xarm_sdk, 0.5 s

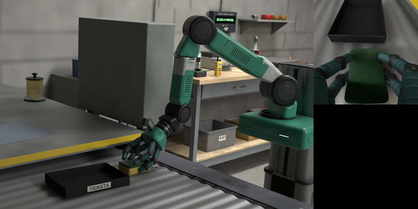R 596 -201 30, 78 -3 -62, -4 -100 0, 45, tips 18 -31 147, 18 30 147, -18 31 147, -18 -31 147. Camera 1582 950 552, -67 -71 -20, -73 68 5
arm.set_servo_cartesian([596.3, -200.8, 30.4, -179.6, -51.6, -2.6])
arm.set_gripper_position(306)
arm.move_thumb(18.5, -30.9, 146.6)
arm.move_index(18.4, 30.5, 146.6)
arm.move_middle(-18.4, 31.1, 146.7)
arm.move_ring(-18.4, -30.6, 146.9)

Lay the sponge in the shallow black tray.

arm.set_servo_cartesian([526.1, -182.0, 29.6, -179.8, -51.6, -20.5])
arm.set_gripper_position(309)
arm.move_thumb(18.5, -30.6, 147.1)
arm.move_index(18.4, 30.8, 146.7)
arm.move_middle(-18.4, 24.0, 144.7)
arm.move_ring(-18.4, -24.6, 146.0)
